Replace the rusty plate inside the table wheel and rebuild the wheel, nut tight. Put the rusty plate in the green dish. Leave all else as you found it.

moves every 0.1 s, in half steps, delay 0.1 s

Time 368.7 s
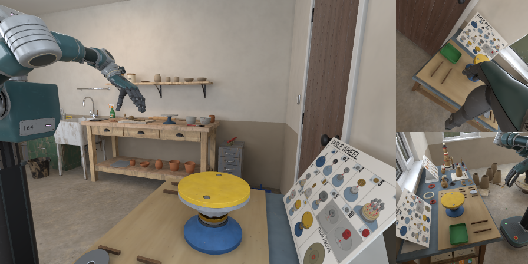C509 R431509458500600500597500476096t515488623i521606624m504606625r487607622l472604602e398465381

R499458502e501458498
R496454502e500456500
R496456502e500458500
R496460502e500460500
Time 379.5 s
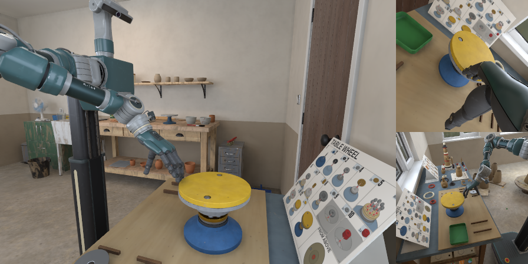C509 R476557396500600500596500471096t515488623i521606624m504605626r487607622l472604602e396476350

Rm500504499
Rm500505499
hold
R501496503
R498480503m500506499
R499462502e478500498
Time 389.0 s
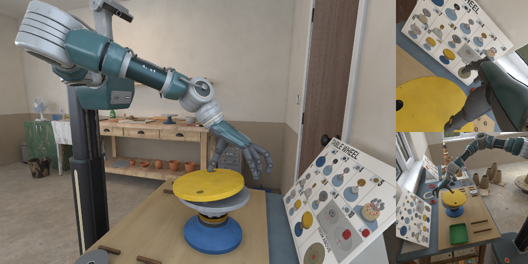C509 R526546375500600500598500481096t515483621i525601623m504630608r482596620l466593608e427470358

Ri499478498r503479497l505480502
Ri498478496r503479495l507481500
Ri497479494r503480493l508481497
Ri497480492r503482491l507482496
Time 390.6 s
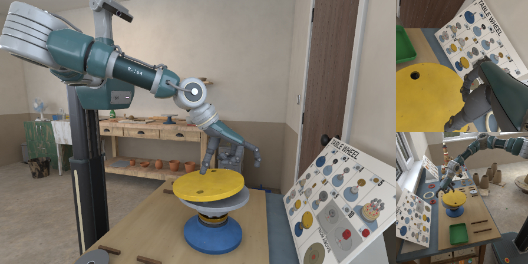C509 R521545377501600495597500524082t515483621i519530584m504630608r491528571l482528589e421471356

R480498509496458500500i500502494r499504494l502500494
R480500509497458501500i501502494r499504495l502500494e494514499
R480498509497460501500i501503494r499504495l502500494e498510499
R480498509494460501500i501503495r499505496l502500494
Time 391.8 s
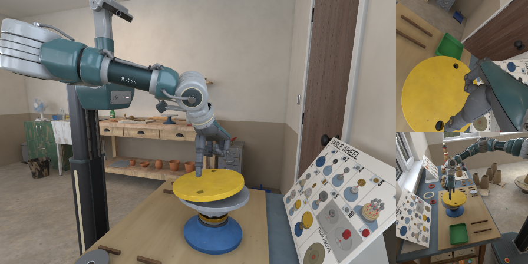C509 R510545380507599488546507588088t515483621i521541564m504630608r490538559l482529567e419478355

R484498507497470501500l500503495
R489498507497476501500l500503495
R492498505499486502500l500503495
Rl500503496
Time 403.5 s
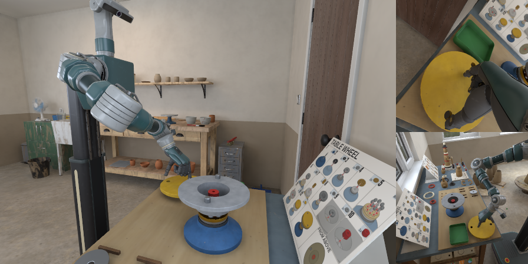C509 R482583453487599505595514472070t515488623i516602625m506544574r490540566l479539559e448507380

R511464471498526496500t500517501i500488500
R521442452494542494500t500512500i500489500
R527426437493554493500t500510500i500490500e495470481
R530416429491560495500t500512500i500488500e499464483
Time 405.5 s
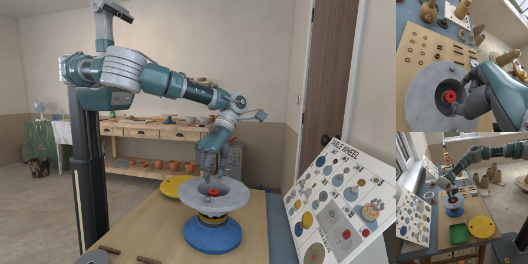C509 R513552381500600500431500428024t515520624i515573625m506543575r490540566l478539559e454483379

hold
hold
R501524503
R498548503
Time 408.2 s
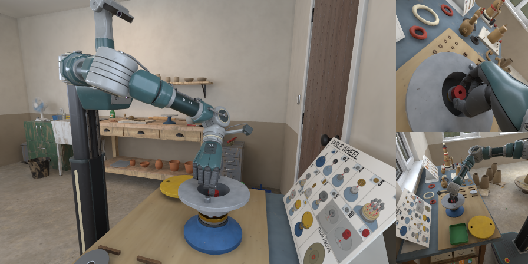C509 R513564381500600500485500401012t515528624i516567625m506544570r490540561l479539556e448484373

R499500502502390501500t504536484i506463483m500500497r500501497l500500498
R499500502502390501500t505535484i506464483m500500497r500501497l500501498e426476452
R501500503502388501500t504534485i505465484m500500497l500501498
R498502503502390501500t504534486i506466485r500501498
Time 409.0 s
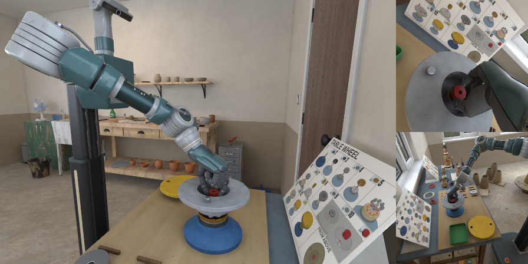C509 R513564381500600499598500479013t515528624i515567625m506544563r490542556l478541551e424474357

R497502505502456501500
R497502505502462501500t504531488i506468487r500501499
R497502505502462501500t504530488e505494503
R497502505502464501500i506469487e490528494
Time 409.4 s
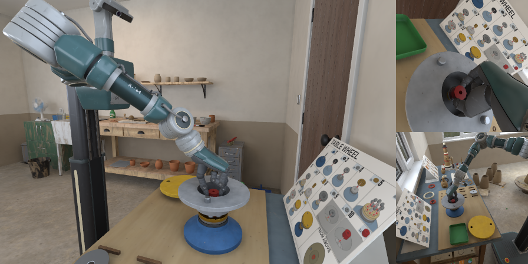C509 R513563381500600499599500515013t515528624i515567625m506545563r490542556l478541551e425468358

R499502506501458503500t503530488e476564485
R497502508501450503500
R496502507502446501500e486580496
R497502508502444501500e493574503
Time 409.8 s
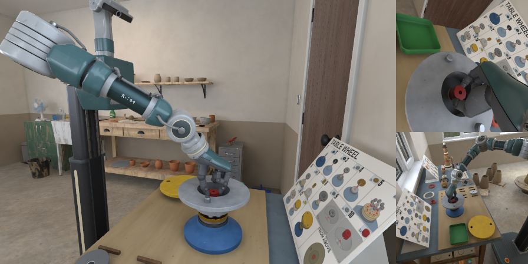C509 R513563381500600499590500543013t516528624i515567625m507545563r490543556l478542551e422476356

R496502507502432504500e515572514
R496502507502412504500t503531488i506468487e549558528
R496502507502396504500e575540542
R495500509503388502500e595528556
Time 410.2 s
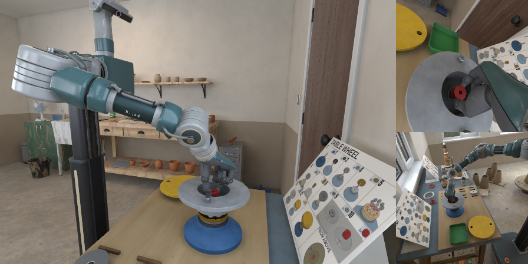C509 R514563381500600499561501579013t515528624i515567625m507545563r490543556l478542551e424489358

R496500507502386504500e607522574
R496500507501388503500e612518586
R494500506501388503500e615506599
R494498506501388503500i505470488e609502610
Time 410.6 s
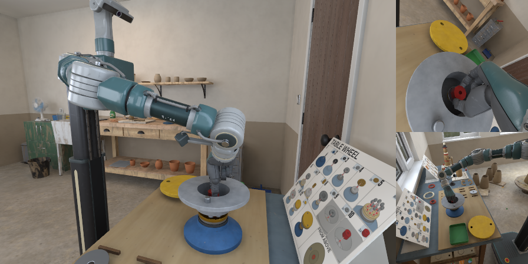C509 R514564381501600500488501599013t516528624i515566625m507545563r490543556l478542551e443493370

R495496504500414504500
R495496504498456503500t502530488
Rt504533486i502467485
Rt506537483i501464482
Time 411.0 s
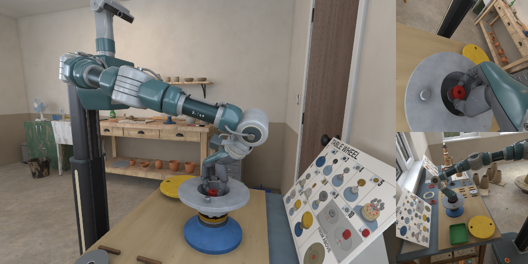C509 R514564381500600500436500577013t514528624i521566626m506545563r490543556l478542551e458493386

Rt509538483i503462481
Rt507528490i504472489
R495498504500508500500t502509498i502492498
R493498503500522500500t499500499i502501500
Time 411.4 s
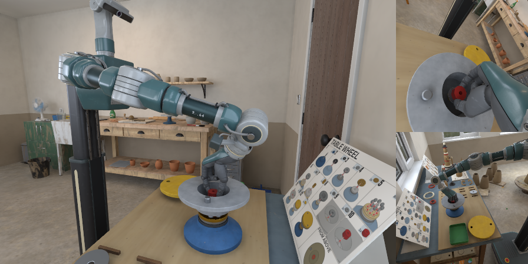C509 R513564381500600500436500576013t513528624i515566625m507545563r490543556l478542551e458493386

R492500502498560499500t498499499i502502500
R492500502498596499500t499499500i501502500e418496412
R493500500498616499500t500499500i500502500
R493498503501620498500t502494500i500506500m500499502r500499502l500500502
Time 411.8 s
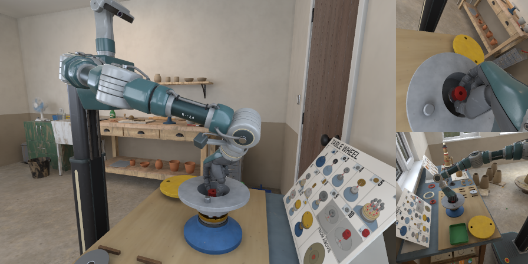C509 R513564381500600499468501595018t511525624i517569625m507545563r490543556l478542551e449493375

R497498505499620497500t503495500i499506500m500499506r500499504e391486425
R499498506499616497500i499504500r500498507l501498505
R500498507499604497500t502499501i498500500m500500506l500499503
R500498504499592497500i499498500m500500506r500500502l501497504e447462472
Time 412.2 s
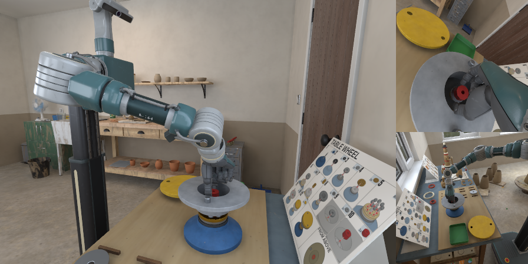C509 R512564381499600499547502588025t513520624i516575625m507543568r490541560l478541554e427490360

R501498503499580497500r500500502l501499503
R499498502499566497500r500500502
R498498503501554498500r500499503e498458496
R498498503500550500500r500500502l500500501
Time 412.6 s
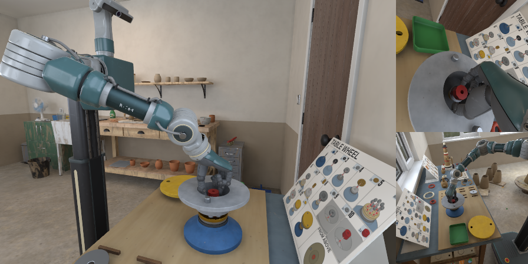C509 R513564381500600499587501549024t514520625i515573625m507543574r490541564l479539558e419482355

R500496504500548500500t501500500l500500501
R499498506500548500500r500500501
R497498505498552499500
R498498503498556499500
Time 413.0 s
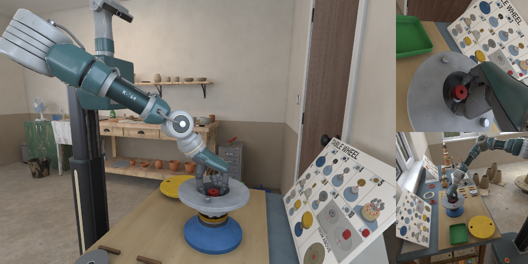C509 R513564381499600500598501518024t515520625i515573625m507543574r490540566l479539559e421474356

R499498502498558499500
R500500500498562499500e511520505
R501500503498580499500
R501498506498602499500e554522524
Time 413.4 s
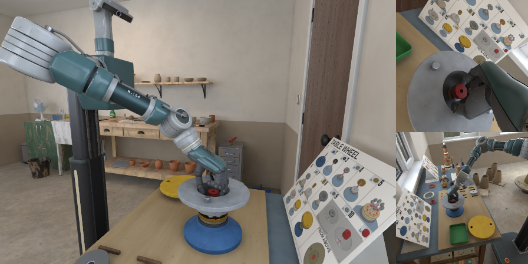C509 R512564381499600500598500478024t515520625i515574625m507543574r490540566l479539559e421478356

R501498506498616499500
R501496506498620499500e581524543
R498498503498620499500
R498498503497618501500e582524558
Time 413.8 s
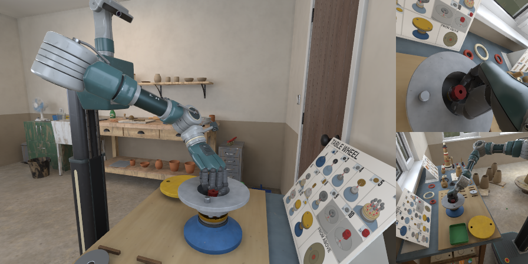C509 R513564381500600500556500417024t515520625i515573625m507543574r490540566l479539559e433483362

R498498503497618501500
R500498504497620501500
R499500506500620500500e560536563
R499498506500610500500
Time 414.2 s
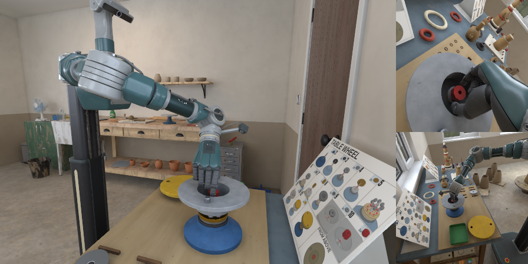C509 R513564381501600499477499403024t515520625i515573625m507543574r490540566l479539559e448489373

R498498503500572500500
hold
hold
hold
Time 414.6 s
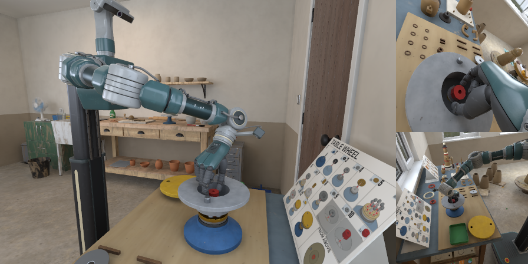C509 R513564382500600500431500428024t515520625i515573625m507543574r490540566l479539559e454493381

R499498502t500506500i500495500
R500498500500494500500i500490500
R500498500500490500500i500495500
R498498499500482500500t500505500i500498500
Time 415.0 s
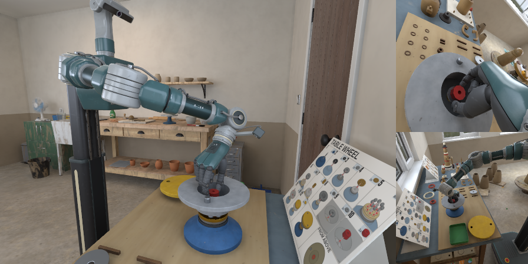C509 R513564381500600500432500427018t515524625i515569626m507543574r490540566l479539559e454493381

R500498500500462500500t500505499i500495499
R500498500500440500500t501511497i502488497m500500498r500500498l500501498
R497500501500416500500t501515496i502484496m500500497r500500497l501500497e466474460
R497500501500400500500t500509498i502491498m500500497l501501497
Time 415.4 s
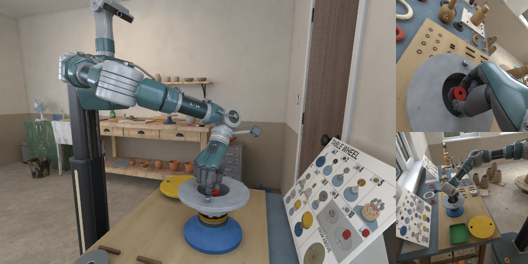C509 R513564381500600500452500412015t516526625i515567626m507543573r490540566l479539559e451491377

R497498501500390500500t499507498i501493498m500500497r500500497l501501498
R497500501502390501500t499508498m500500497r500500497l500500498e433472445
R498500503502390501500t499511497i501491497m500500497l500500498
R498500503502390501500t499512497i501489497m500500497r500500497l500500498e425476451
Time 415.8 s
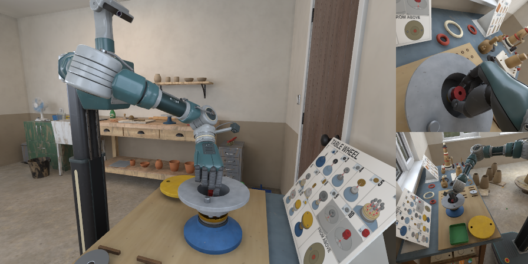C509 R513564381500600500523500403015t516525624i516566625m507543569r490540562l479540556e440485366

R496500502502388501500t499514497i502487497m500500497l500501498
R496500502502390501500t499514496i502485496m500500497r500501497l500501498e431476464
R494500501503396499500t499515496i503483495m500500497l500501498
R494500501503402499500m500501498r500501498l500501498e464464482
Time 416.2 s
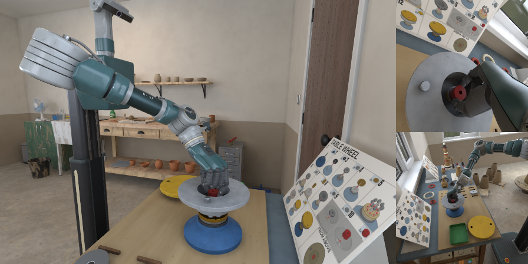C509 R513563381499600499585500447013t517527624i515568625m507544565r490540559l478541553e426480358

R496500500503418499500
R497500501502440501500t498513496m500501499r500501499
R497500501502454501500
R496500500502458501500
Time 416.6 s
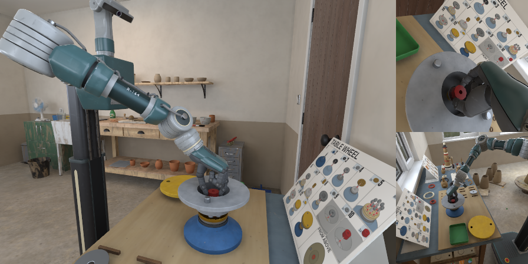C509 R513563381500600499600500502013t516528624i516568625m507545563r490541557l478542551e421474356

R496500500502458501500r499501499e502502501
R497500501502456501500e490536494
R496500502501452503500
R496500502501448503500e489572498
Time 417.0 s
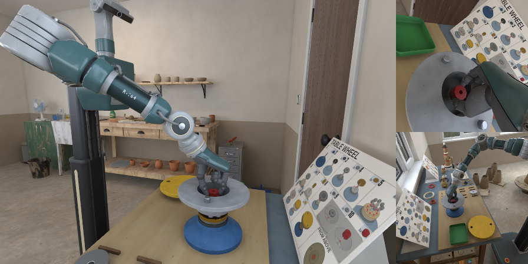C509 R513563381500600499595500532014t515528624i516568625m507545563r490542556l478542551e421474356

R496500502502444501500e493576503
R496500502502436501500e507576511
R496500502503418502500
R494500501502402504500
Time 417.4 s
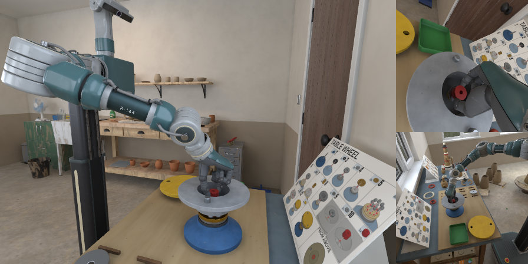C509 R513563381501600499575500566014t515528624i516568625m507545563r489542556l478542551e420487356

R496500502502392504500t502513497r500501500
R494498501501388503500e608516565
R494498501502388501500
R494498501502388501500
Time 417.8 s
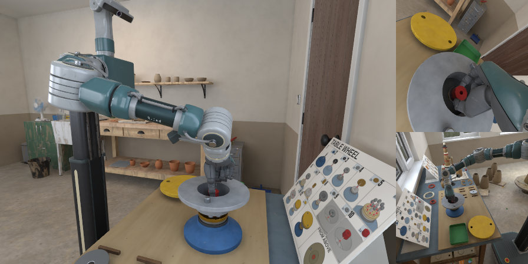C509 R513563381500600499513501599014t514528624i516568625m507545563r490543556l478542551e436494365

R494498501501390503500e613500606
R494496501499406502500
R494494501499444502500t504515496
Rt503511498i501487497
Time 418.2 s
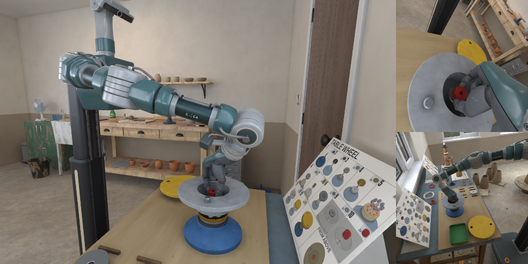C509 R513564381500600500443500582014t514527624i516567625m507545563r490543556l478542551e455493382

Rt502512497i501486496
Rt503514497i502484496
Rt503512497i502486496
R494496501497506501500t501505499i501494499
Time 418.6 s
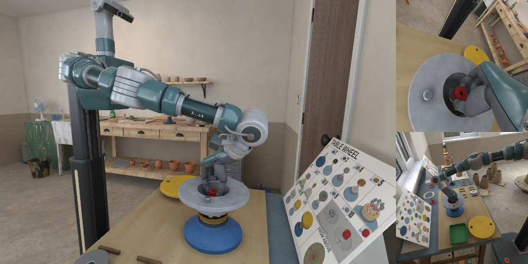C509 R513563381500600500435500576014t514527624i515567625m507545563r490543556l478542551e457494385

R493498500498516499500t500499500i500501500
R494498499498550499500i500501500
R494500501498588499500t501498500i500502500e430500426
R498500503498612499500t501498500i500502500
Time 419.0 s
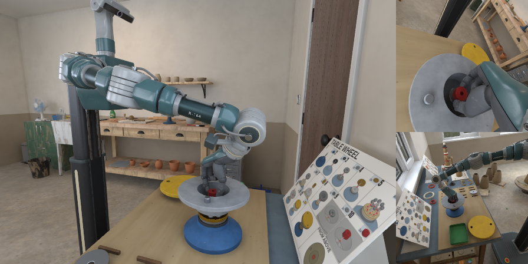C509 R513563380500600499446501584017t513525624i514569626m507545563r490543556l478542551e454494381

R499500506499620497500t500495500i500503500m500500501e393492410
R501498506499622497500t500495500i500503499m500499505r500500503l500499501
R501496506499622497500t501497500m500500506r500498506l501498505
R501496506500610496500m500500506r500499504l500499504e410476451
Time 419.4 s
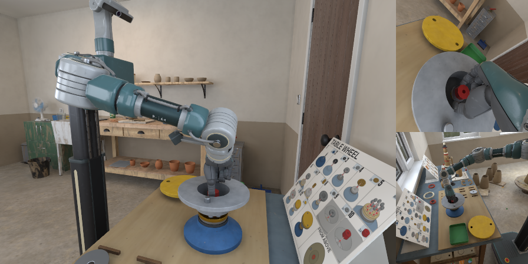C509 R512564380499600498522502598023t514521624i515574626m507544564r490543557l478541551e434492363

R500496507500596496500i501500500m499500506r500498505l500500504
R500496507500586496500i501499500m499499505r500499504l501499504e455456477
R501496506502572497500r500498503e480450487
R500496504501558498500i500498500m500500502r500500502l501499503e500442496
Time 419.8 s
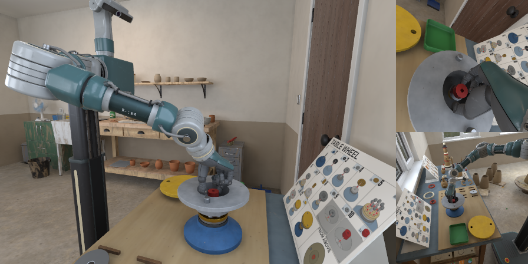C509 R512564380499600498579502561024t515520624i515575625m506544572r490541563l478540557e420485356

R500496504500548500500r500500502
R498496503498546499500e513452506
R498498503498546499500
R497498505500548500500
